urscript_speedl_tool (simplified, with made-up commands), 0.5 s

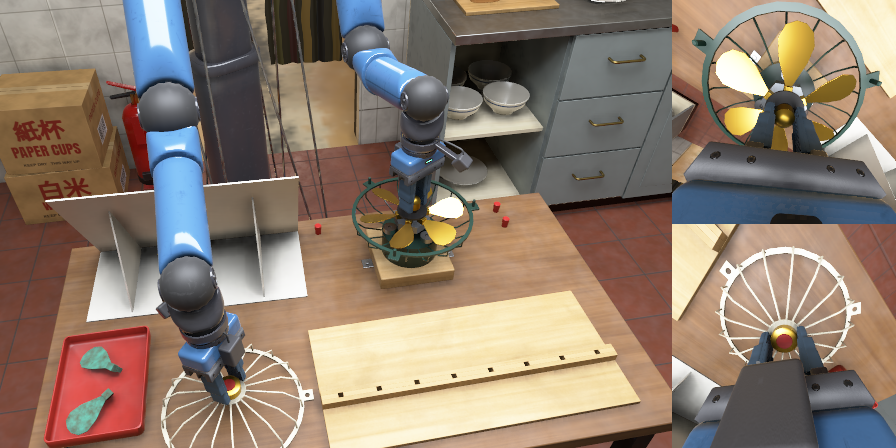R -180 832 551, 13 99 -6, -41 0 -91, 37. L 141 744 898, -1 100 1, -76 0 -65, 28. Base. Camera 901, -1 67 75, 100 1 0

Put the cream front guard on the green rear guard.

right: speedl(in_tool([0.044, -0.051, -0.146, 0.00, 0.03, 0.05]), a=5)
right: rq_move(254)
left: speedl(in_tool([0.001, -0.001, 0.000, 0.00, 0.00, 0.29]), a=5)
left: rq_move(141)
set_base([0.000, 0.000, 0.000])
